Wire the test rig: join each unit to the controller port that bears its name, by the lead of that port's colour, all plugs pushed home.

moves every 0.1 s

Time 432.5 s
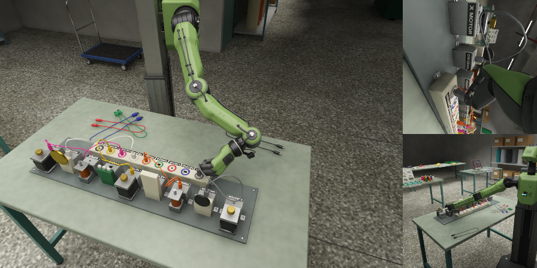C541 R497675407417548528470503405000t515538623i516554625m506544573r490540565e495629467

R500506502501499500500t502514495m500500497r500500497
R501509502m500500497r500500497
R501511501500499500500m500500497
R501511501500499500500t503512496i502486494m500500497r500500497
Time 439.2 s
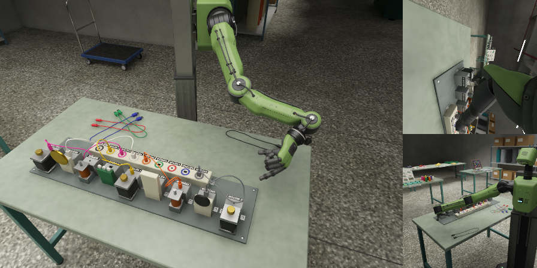C541 R552665402419557513487504401072t515488623i515605624m507543574r490540566e537626464

R519509513489496494500t500516501i500483498
R525510520485494490500t500515500i500483497
R528508525482492486500t500511496i500487490
R529507529482491483500t500509490i501488485
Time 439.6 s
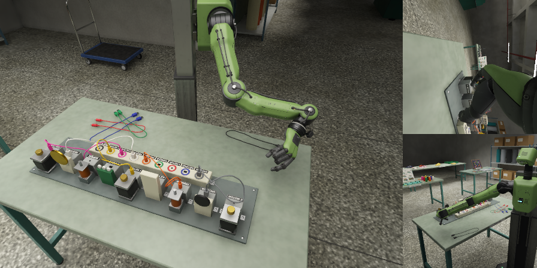C541 R564670410430570489497481402043t515505622i515584618m507543574r490540566e531630466

R528505531485491480500t501511484i502489487
R527504533487492478500t501509486i502490492
R523503533489493477500t501511491i501491498
R520502535491495476500t501511497i500495500
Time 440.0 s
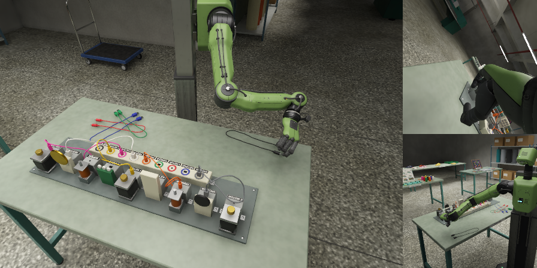C541 R576672424458585467499463407024t516518607i517571608m507543574r490540566e523632466

R518501535494496475500t501510499i500495500
R515502536497498475500t500500499
R512504537499500474500t499497500
R508508538502504474500t500499500
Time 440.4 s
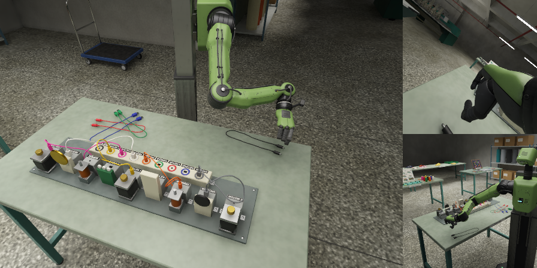C541 R583673439494592462486462409019t516521607i517567608m507543574r490540566e517633467

R505512537505506475500t500503500
R501517537507509476500t501505500
R498521535509512478500t500502499i500498499
R496521530509512482500t500504498i501494498m500500498r500500498
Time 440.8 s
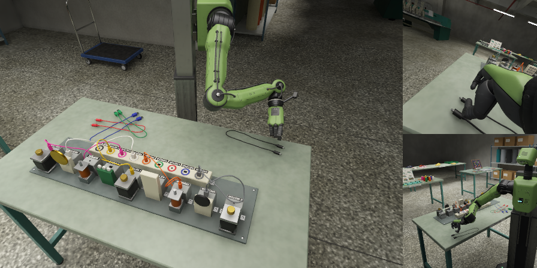C541 R584681455521593471462480410014t517526606i517566607m507543574r490540566e512640472

R496517523507509487500t500501500i500498500m500500501r500500501
R498510513504505493500t501504499i501497499m500500499r500500499
Rt500500501i499504501m500500502r500500501
hold
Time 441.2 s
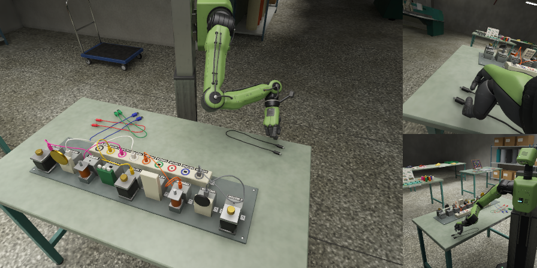C541 R583684460528592474455489412011t517528606i518565607m507543574r490540565e510644476

Rt500498501
Rr500500501
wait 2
R499500501
hold
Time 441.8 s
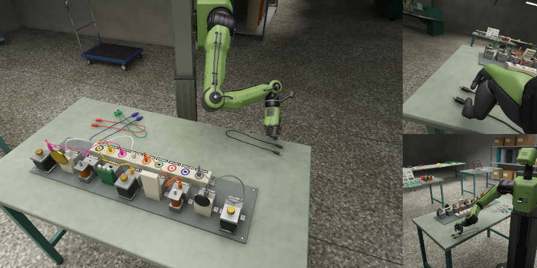C541 R583685460528593474455489411014t517527607i517567607m507543575r490540566e510645476

hold
hold
R506514496503504497500t500502500i500499500
R510526492505507495500t500505499i500496499m500500498r500500498
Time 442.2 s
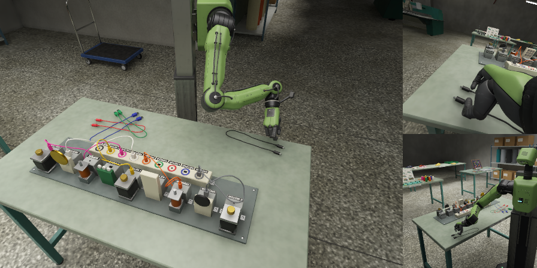C541 R583685460528592474454489412014t517527607i517567607m507543575r490540566e511646477

R509525493504506498500t500502500i500499500m500500499r500500499
R507518495504502502500t501504498i501496498m500500498r500500498
R504514498503500504500t500498501i500501501m500500501r500500501
R501511500503500504500
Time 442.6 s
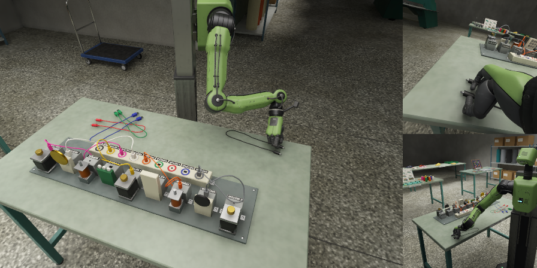C541 R587695457527594479448496415008t518531606i518564606m507543573r490540565e514651481

R500508500t499497501
R500505500501500502500t500499500
R500502500
hold
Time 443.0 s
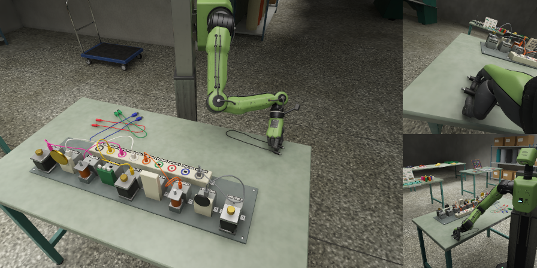C541 R587698457524595481448496414010t518529606i518566608m507543574r490540566e515652483

hold
Rt500504501i501495500
hold
Ri501495500
Ri500495500
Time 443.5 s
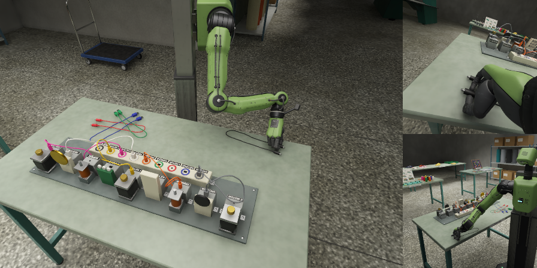C541 R587698457524595481448496414005t518533606i519561608m507543574r490540566e515652483

Rt499501500i500495500
Rt499502500i499499500
Rt499499499i500499498
Rt500502498i501497497m500500497r500500498
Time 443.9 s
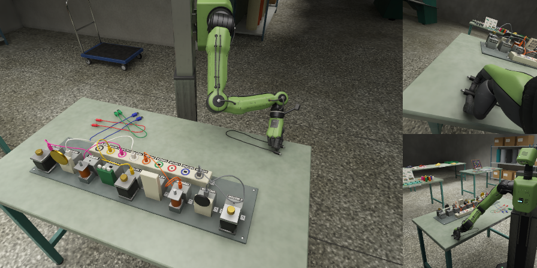C541 R587698457524595481448496414003t518533606i518559608m507543574r490540566e515652483

Rt500504498i501494497r500500497
Rt500503499i501496498m500500497
Rt500501500i500497500m500500497r500500497
Ri500498500m500500497r500500497
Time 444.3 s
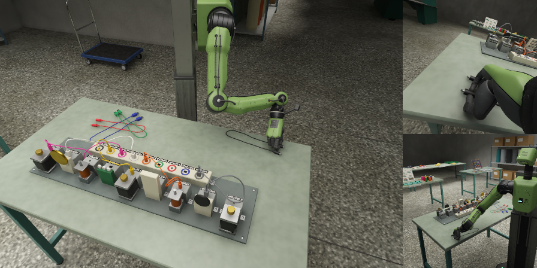C541 R587698457524595481448496414002t518534605i518558607m507543571r490541563e515652483

Rm500500497
Rm500500497r500501498
hold
R500492500499500500500t500503499i501495498r500501499
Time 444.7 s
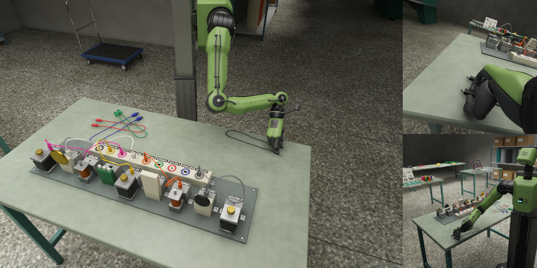C541 R587698457524595481448496414002t518534605i518559608m507544567r490541560e515652483

R500476501496500501500t500505498i501493496m500501498r500501498
R504458499494495502500r500501497
R511447497491486503500t500507497i501492496m500501498
R515442495489480505500m500501498r500501498
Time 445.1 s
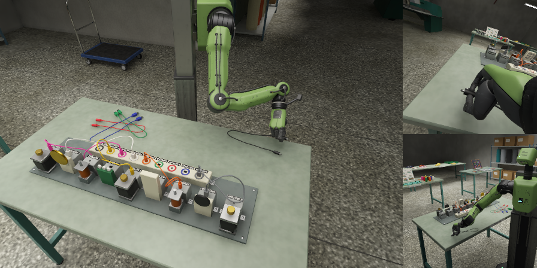C541 R589682456523594475457487411002t518534606i518557607m507545565r490543557e517646477

R517440494487477507500
R518439495485476507500
R518439496484478507500m500500499
R517439497483480508500t501509496i502491496
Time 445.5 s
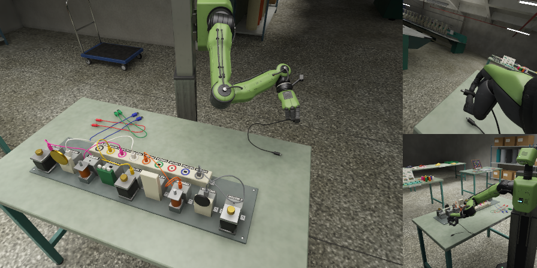C541 R597656454524590463491464407002t518534606i518557607m507545563r490543556e520631465

R517439499483481507500t501508496i502492496r500500499
R517440501482482506500t501507497i501493497
R517440504481482506500
R518441508481482505500
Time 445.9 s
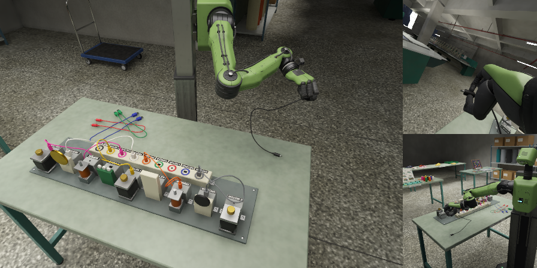C541 R604629453527580447521441422002t518534606i518557608m507545563r490543555e524613458

R520442512481481505500t501507496
R521444517480480504500
R521446522480479503500t501508496i502492496
R519453524481480503500t501510495i502491495
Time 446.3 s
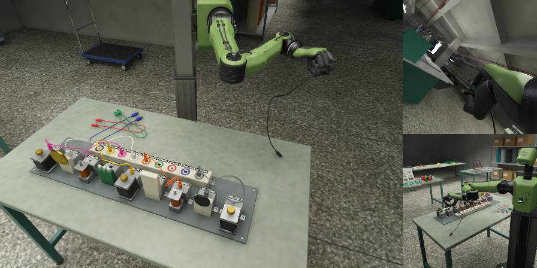C541 R614604460540565436545425452002t518534606i518557608m507545563r490543555e526596455

R516462522485483502500t501508496i502492496
R511475515490489501500t501510495i501491495
R505489507496495500500t501511494i501489494
Rt501510495i501490495
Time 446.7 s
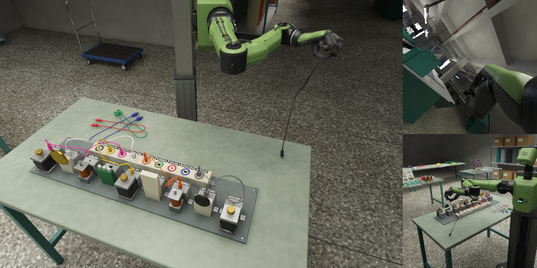C541 R618592466550556434553420473002t518534606i518557608m507545563r490543555e526589454

Rt500507497i501493497
hold
B498500498
Rt501507496 B492500494
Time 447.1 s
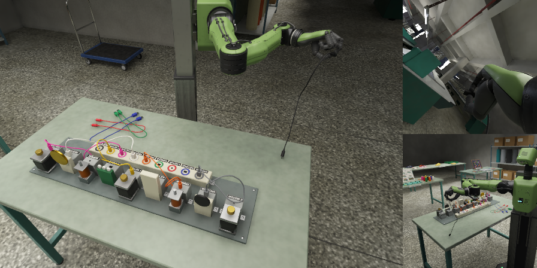C541 R619592466550556434553420473002t518534606i518557608m507545563r490543555e526589454

B484500486
B475500478
B466501471
R497499500 B458501464
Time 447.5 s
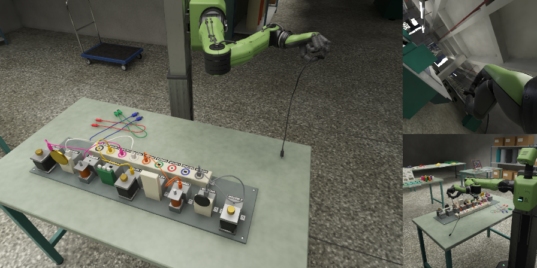C541 R601593460546556431551420469002t518534606i518557608m507545563r490543555e508589454

B452502460
B446502455
B441503451
B437503447
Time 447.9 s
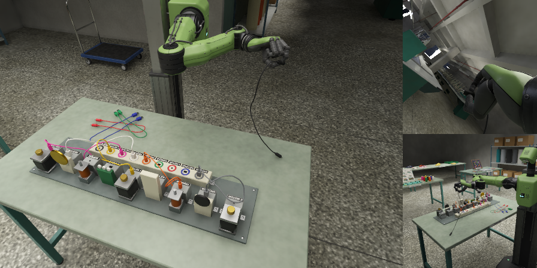C541 R561593450536556425547420462002t518534606i518557608m507545563r490543555e467589456

B434504444
B432504443
B430504443
B430504443
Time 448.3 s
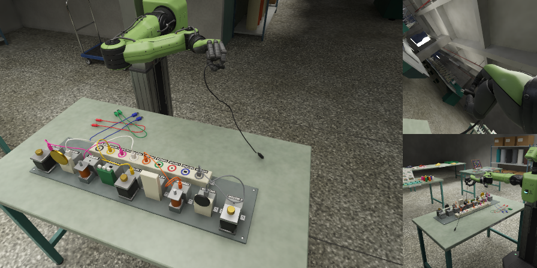C541 R507593445523556420539420455002t518534606i518557608m507545563r490543555e417589468

B431504443
R499499501 B434504445
B437503449
B441503452
